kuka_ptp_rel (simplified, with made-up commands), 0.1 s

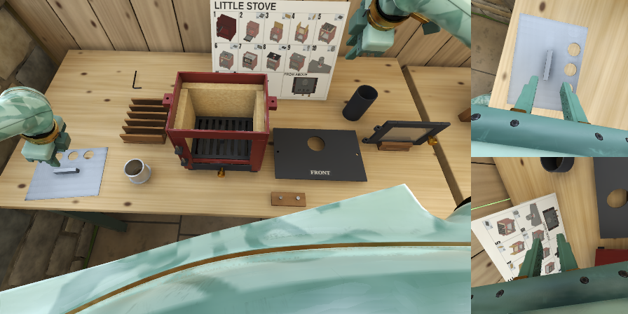R joints 46 65 -37 111 89 -108 -2, 492 -403 292, 40 -14 -91, -85 31 -42, 23. L joints 70 48 -94 83 84 -92 149, 495 390 107, 7 36 -93, 98 -22 -1, 36. Torso joints 398. Base. Head -14 64. Camera 107 -16 654, 43 -11 -90, -25 -97 0

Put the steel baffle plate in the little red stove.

; hold
